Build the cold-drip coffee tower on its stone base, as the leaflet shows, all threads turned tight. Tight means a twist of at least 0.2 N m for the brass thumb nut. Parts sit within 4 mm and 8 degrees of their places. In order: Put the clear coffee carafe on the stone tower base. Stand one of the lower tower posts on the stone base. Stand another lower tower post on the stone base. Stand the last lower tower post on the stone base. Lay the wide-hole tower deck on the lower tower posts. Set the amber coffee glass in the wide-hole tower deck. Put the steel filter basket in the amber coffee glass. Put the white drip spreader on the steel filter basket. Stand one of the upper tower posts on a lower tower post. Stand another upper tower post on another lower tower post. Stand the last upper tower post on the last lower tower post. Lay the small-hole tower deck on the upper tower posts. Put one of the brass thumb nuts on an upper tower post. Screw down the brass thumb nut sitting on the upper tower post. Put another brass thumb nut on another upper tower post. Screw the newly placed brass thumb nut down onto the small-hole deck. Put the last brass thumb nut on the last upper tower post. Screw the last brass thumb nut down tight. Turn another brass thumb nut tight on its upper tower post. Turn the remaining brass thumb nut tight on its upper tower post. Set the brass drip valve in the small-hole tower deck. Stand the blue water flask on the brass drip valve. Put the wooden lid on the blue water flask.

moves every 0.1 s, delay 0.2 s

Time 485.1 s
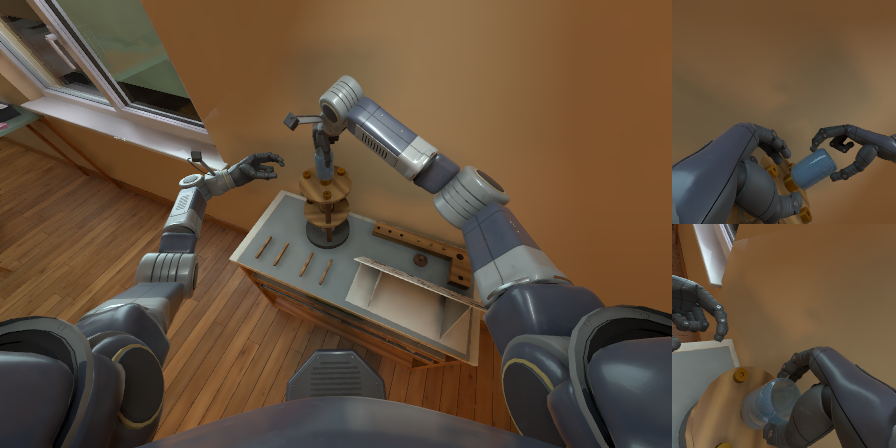C555 R492604388500600500469500595060t514507625i524583626m506583626r490542556l478541551e563573318 L456612383598500482482500402044t514483624i524424625m506424626r490459566l479461559e420602292 E499555

Rt501500500r500498504l501498504
Rr500499505l500499504
Rl501499504
Rr500501503l500501503
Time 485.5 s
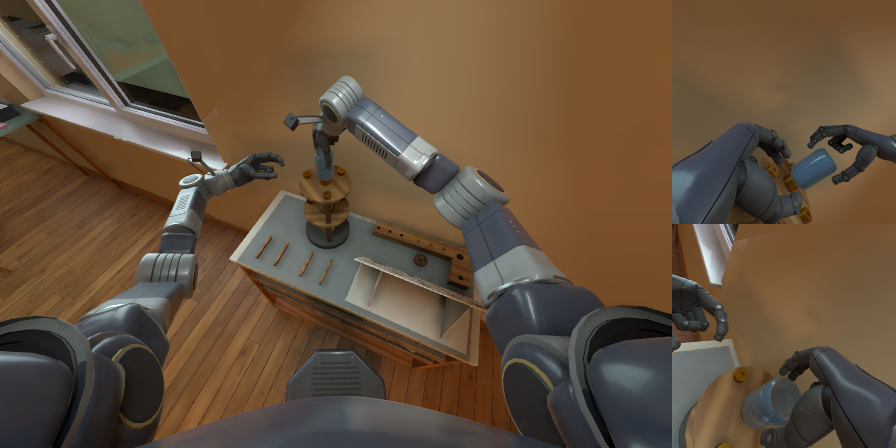C555 R492603388500600500469500595070t515504625i524589626m506589626r490540561l478539555e563573318 L456612383598500482482500402044t514483624i524424625m506424626r490459566l479461559e420602292 E499555

R501491499r500500502l501500502
R501479499
R507471498500499500500r500500501
R519470498500497500500e512485502
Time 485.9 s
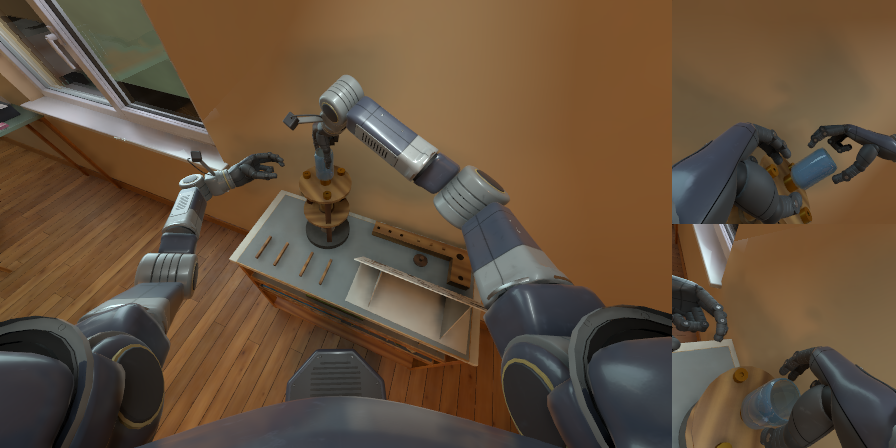C555 R492601389500600500469500595070t515504625i524589626m506590626r490540565l479539559e562571319 L456612383598500482482500402044t514483624i524424625m506424626r490459566l479461559e420602292 E499555

R531485498500495500500
R538510498500493500500
R540529499500493500500
R540535499500493500500
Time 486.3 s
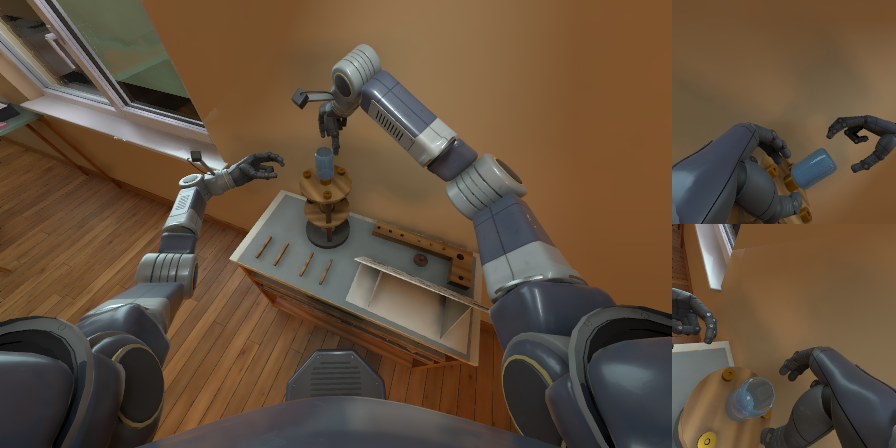C555 R502592388501600500464500593070t515504625i524589626m506590626r490540566l479539560e572570318 L456612383598500482482500402044t514483624i524424625m506424626r490459566l479461559e420602292 E499555

R539535498500493500500e527523483
R538534498500493500500e524520482
R538534498500493500500e521520481
R538535498500493500500
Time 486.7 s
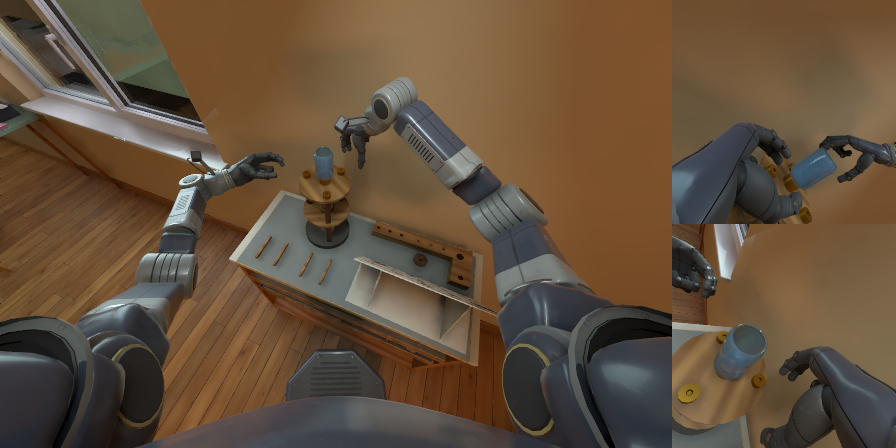C555 R519608388501600500454500589070t515504625i524589626m506590626r490540566l479539560e584581310 L456612383598500482482500402044t514483624i524424625m506424626r490459566l479461559e420602292 E499555

R538535497500493500500
R537535494500493500500
R536535491500493500500
R535535488500493500500
